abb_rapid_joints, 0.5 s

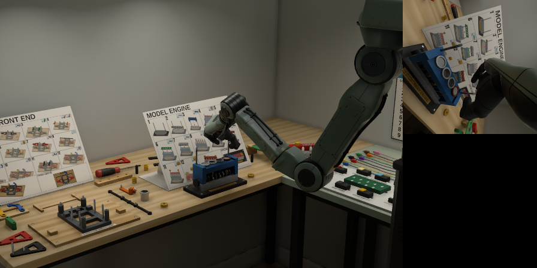R joints -14 21 106 -32 -85 -16, 686 21 971, 11 -58 -81, 99 16 3, 29, tips 21 22 130, 22 90 133, 8 52 90, -14 48 80. Torso joints 645. Base. Camera -859 1422 1648, 74 -61 -29, -64 -77 0
MoveAbsJ [-14.4,20.7,105.9,-31.8,-85.1,-16.1], vmax, fine, tool0;
g_MoveTo 29.3;
Set_thumb [21.3,22.5,130.3];
Set_index [21.5,89.6,132.6];
Set_middle [7.7,52.1,89.6];
Set_ring [-13.8,48.5,80.2];
Set_torso [644.7];
Set_base [0.0,0.0,0.0];

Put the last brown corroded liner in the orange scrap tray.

MoveAbsJ [-14.5,19.4,105.4,-34.5,-82.5,-18.2], vmax, fine, tool0;
g_MoveTo 23.5;
Set_thumb [22.3,26.4,129.2];
Set_index [21.9,85.3,130.1];
Set_middle [7.7,52.1,89.5];
Set_ring [-13.0,47.8,80.8];
Set_base [-0.1,0.0,0.0];
